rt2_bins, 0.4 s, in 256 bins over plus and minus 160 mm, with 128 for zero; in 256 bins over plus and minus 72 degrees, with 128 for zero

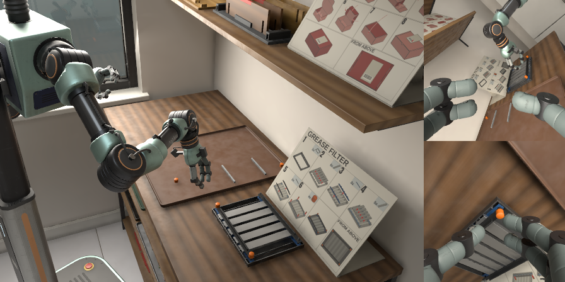R 373 -451 139, 16 -25 -96, 89 45 3, 19, tips 0 -19 145, 12 17 146, -12 18 146. L 354 46 324, 5 -100 -1, -63 -2 -78, 33, tips 0 26 129, 12 -24 130, -12 -24 130. Base. Camera -358 -1225 974, 60 60 -53, 72 -69 2

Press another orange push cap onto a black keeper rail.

0 150 204 112 143 125 127 216 128 128 128 128 128 128 128 128 128 128 128 128 128 128 128 189 128 128 128 128 128 128 128 128 128 128 128 128
